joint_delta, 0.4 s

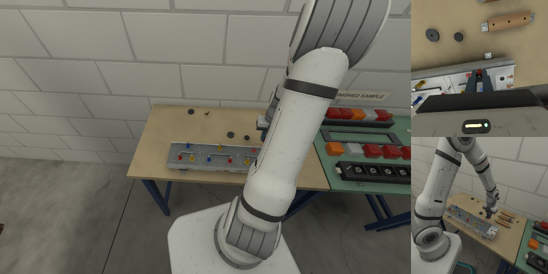R joints 38 24 125 -1 32 -13, 393 -257 124, -1 0 -100, -41 -91 0, 11. Torso joints 572. Base. Head -15 52. Camera -4 130 747, 60 -17 -78, -27 -96 0

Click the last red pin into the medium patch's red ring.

R460483567507449489489 B500500500 E500500
